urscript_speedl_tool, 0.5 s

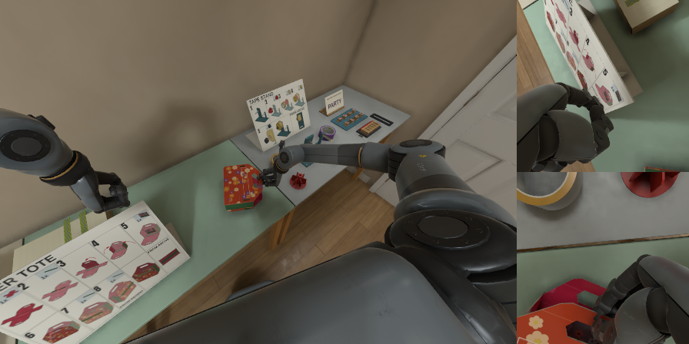R 7 655 470, -86 50 11, 49 87 -5, 0, tips 17 43 121, 24 56 124, 6 56 124, -14 43 56. L -313 371 237, 45 72 53, 48 -69 53, 0, tips 36 -77 94, 30 -110 121, 6 -40 65, -13 -37 60. Base. Head -19 52. Camera 751, 0 79 61, 100 0 0

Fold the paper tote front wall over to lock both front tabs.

speedl(in_tool([0.001, 0.003, 0.002, 0.05, 0.00, 0.01]), a=5) # right
rq_move(255) # right
set_thumb([0.000, 0.000, 0.000]) # right
set_index([0.000, 0.000, 0.000]) # right
set_middle([0.000, 0.000, 0.000]) # right
set_ring([0.000, 0.000, 0.000]) # right
speedl(in_tool([0.000, 0.000, 0.000, 0.00, 0.00, 0.00]), a=5) # left
rq_move(255) # left
set_thumb([0.000, 0.000, 0.000]) # left
set_index([0.000, 0.000, 0.000]) # left
set_middle([0.000, 0.000, 0.000]) # left
set_ring([0.000, 0.000, 0.000]) # left
set_base([0.000, 0.000, -0.002])
set_head([0.00, 0.00])
